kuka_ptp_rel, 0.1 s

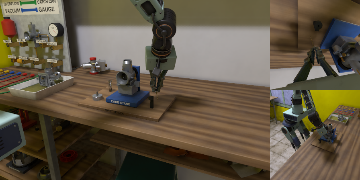R joints 48 38 9 99 41 38 -100, 551 -270 64, 47 24 -85, -45 89 0, 6. Torso joints 344. Camera -167 -513 328, 85 40 -34, 42 -91 -2

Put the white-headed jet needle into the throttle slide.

PTP_REL {A1 4.91, A2 0.19, A3 3.65, A4 -0.03, A5 3.27, A6 3.66, A7 -5.98}
GRIP(6.5)
